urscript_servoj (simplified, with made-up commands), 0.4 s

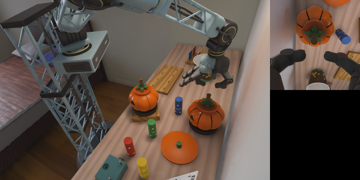R joints 54 60 59 101 -58 54 -135, 724 -145 277, 3 9 -100, -96 29 0, 38, tips 0 -32 157, 30 124 157, 0 30 160, -30 124 158. Torso joints 694. Base. Camera 510 -794 818, -17 75 -64, 99 10 -14
servoj([0.9489, 1.0545, 1.0354, 1.7675, -1.0054, 0.9362, -2.3557])
rq_move(191)
set_thumb([0.000, -0.032, 0.157])
set_index([0.030, 0.124, 0.157])
set_middle([0.000, 0.030, 0.160])
set_ring([-0.030, 0.124, 0.158])
set_torso([0.694])
set_base([0.000, 0.000, 0.0000])

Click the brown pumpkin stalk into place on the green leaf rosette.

servoj([0.9748, 1.0111, 1.0883, 1.7613, -0.9533, 0.9928, -2.3828])
rq_move(190)
set_thumb([0.000, -0.032, 0.158])
set_ring([-0.030, 0.125, 0.156])
set_base([0.000, 0.000, -0.0001])
